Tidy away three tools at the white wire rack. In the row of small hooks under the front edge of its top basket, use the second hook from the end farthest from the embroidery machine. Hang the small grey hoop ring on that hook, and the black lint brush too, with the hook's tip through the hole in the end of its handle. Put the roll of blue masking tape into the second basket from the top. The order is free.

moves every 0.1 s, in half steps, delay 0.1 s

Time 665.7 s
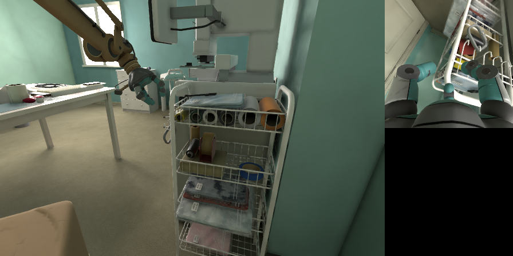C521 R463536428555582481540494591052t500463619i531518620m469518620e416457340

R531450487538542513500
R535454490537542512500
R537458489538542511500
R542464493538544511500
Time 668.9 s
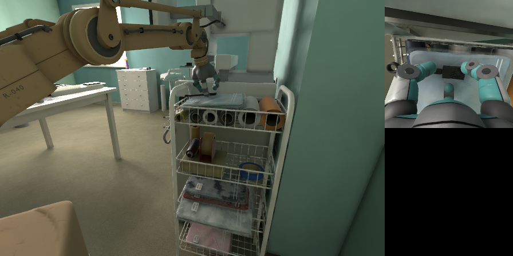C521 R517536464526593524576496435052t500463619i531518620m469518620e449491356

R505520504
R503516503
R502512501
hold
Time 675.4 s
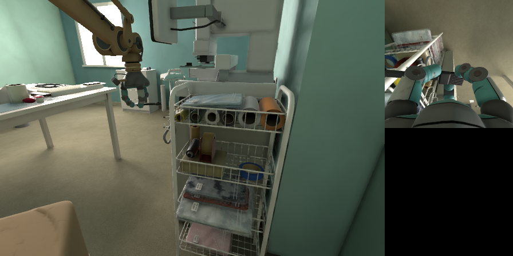C521 R444545435505600495436507577033t500473619i520512619m474515620e419456339

R499564533484448492500
R505566535485454493500
R510562532489466494500
R511552525493476496500
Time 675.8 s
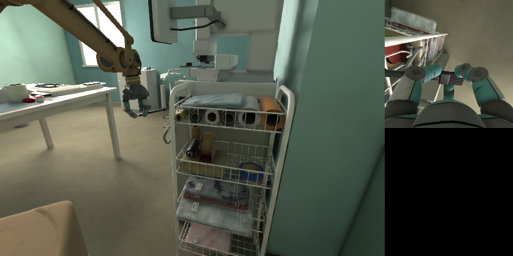C521 R444558442514598487413519547033t500473619i520512619m474515620e419467350

R512536517497488497500
R508524512
R505510504500498500500
hold
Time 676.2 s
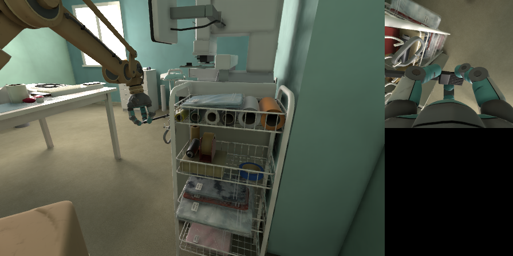C521 R446567446518597485409522536033t500473619i520512619m474515620e419474356

R500498500500500500500
hold
R500500500
R501506498
R501512498
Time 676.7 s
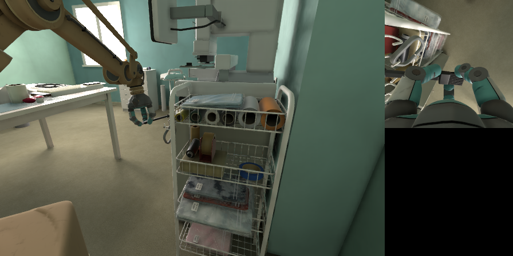C521 R446567447518597485409522535033t500473619i520512619m474515620e420475357

R500516500
R500516500
R500518500
R501518498500502497500
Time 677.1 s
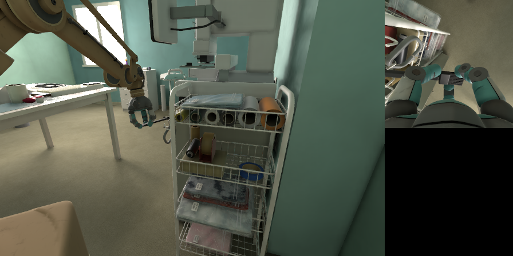C521 R446570447518597485409522535033t500473619i520512619m474515620e420476358

R503520500501502496500
R503522500501502493500
R503526500499502489500
R504528501498500483500
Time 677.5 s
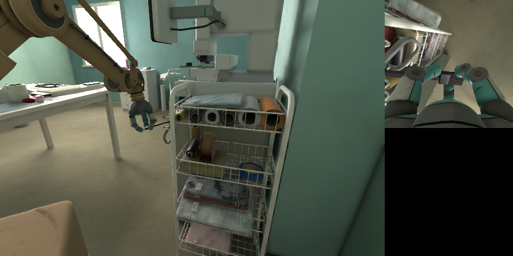C521 R447575447520597485410524537033t500473619i520512619m474515620e420478359

R507532501498500477500
R508532499499502473500
R511532499497502472500
R514530499496502471500
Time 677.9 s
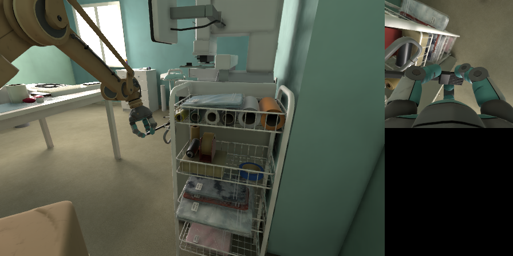C521 R448581447534593484415538537032t500473619i520512619m474515620e417482362

R516530500497500469500
R514528499497500469500
R518526497497500472500
R520526498497500472500
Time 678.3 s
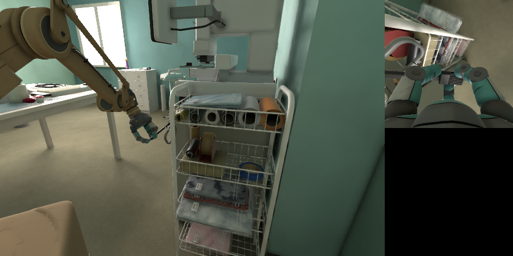C521 R451588446553583482426556536032t500473619i520511619m474515620e414489366

R520526498497500469500
R520524498497500469500
R522522495496500471500
R522520495497500472500
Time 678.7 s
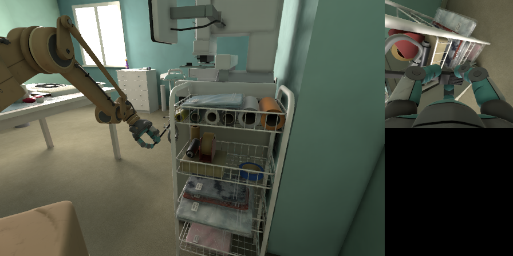C521 R456593446570569481439571535032t500473619i519511619m474515620e412498370

R524518496497498472500
R524516496497498472500
R524516494497498472500
R522514495498498475500
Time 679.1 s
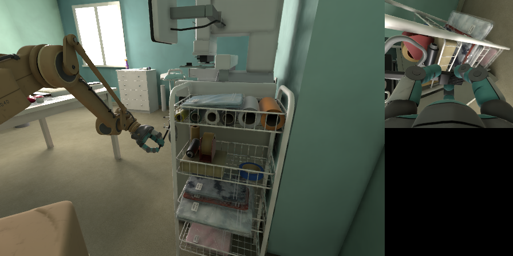C521 R461597445582553480454583533032t500473619i519511619m474515620e412507373

R518510497498498477500
R515506497498498483500
R510504498499498489500
R507504498499498492500
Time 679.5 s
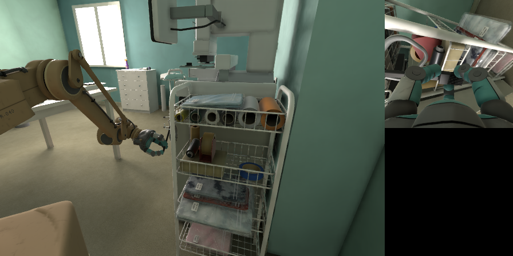C521 R465599445590539481468589531032t500473619i519511619m474515620e412515374

hold
hold
R500500500t500504498i497499498m508495496
hold
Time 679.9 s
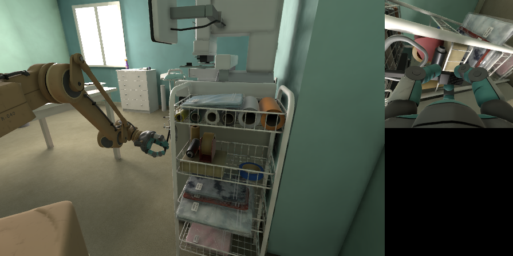C521 R466600444591536481471591531032t500473619i519511619m474515620e412516375

Rt500503499i497499499m506496497
Rt500501500i499500500m502499499
Rt500499500i500500501m499500500
Ri501500500
Rt500499500
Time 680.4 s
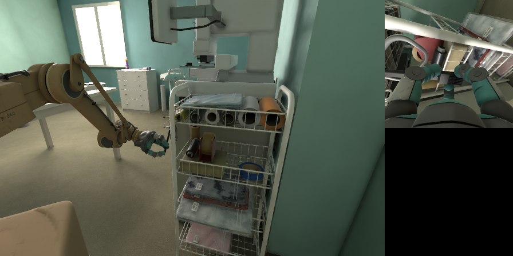C521 R466600444591536481471591531034t500472620i520511619m473515620e412517375

Rt500499500i502501500m500500499
Rt500497500i504502500m498501500
Rt500493500i509505500m495503499
Rt500492499i509505500m495503499
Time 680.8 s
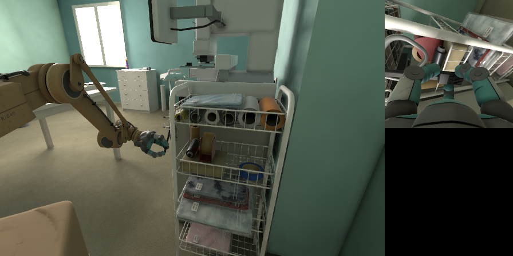C521 R466600444591536481471591531036t500471620i521512619m472516620e412517375

Rt500496499m498501499
Rt500499500
Rm501499500
R500498500t500498500i504502500m498501500
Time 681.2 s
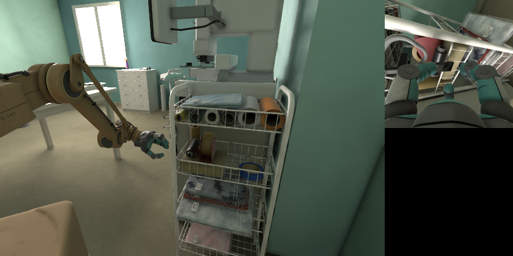C521 R466600444591536481471591531049t500465619i529517619m469518619e412517375

R490494502t500494500i506504500m495503500
R478490505t500490500i509505500m492505500
R460484508t500489500i510506500m490506500
R445478509t500488500i511506500m489506500
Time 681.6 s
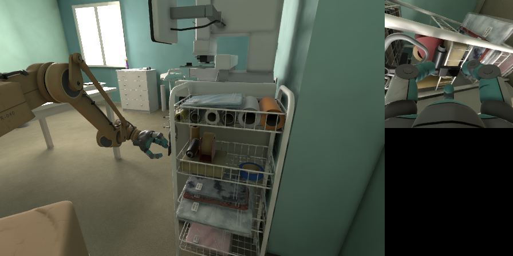C521 R464599445591536481471591531059t500460619i534520619m466520619e411516375

R432472514t500491500i509505500
R425470516m494503500
R432472514
R444476511
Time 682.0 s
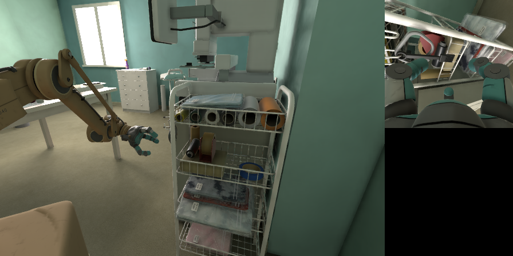C521 R451594448591536482471591531081t500448619i544525619m456525619e404514374

R461484509
R475490505
R487494503
hold
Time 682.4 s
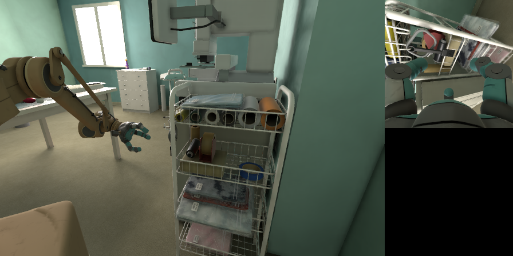C521 R441590449591536481471591531084t500448619i545526619m454526619e399513374

hold
hold
hold
hold
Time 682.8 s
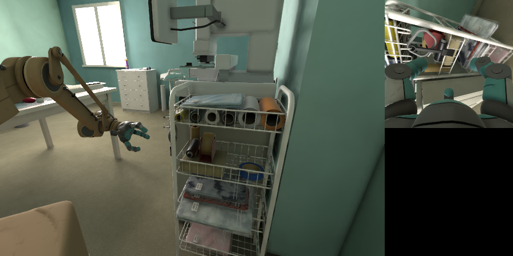C521 R441590450591536481471591531084t500448619i545526619m454526619e399513374

hold
hold
hold
hold
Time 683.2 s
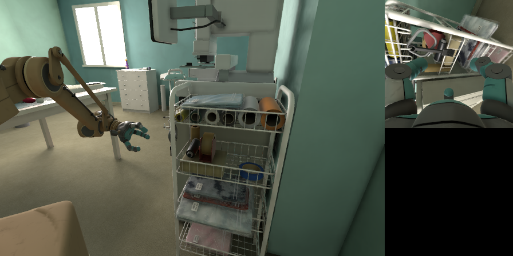C521 R441590450591536481471591531084t500448619i545526619m454526619e399513374

done
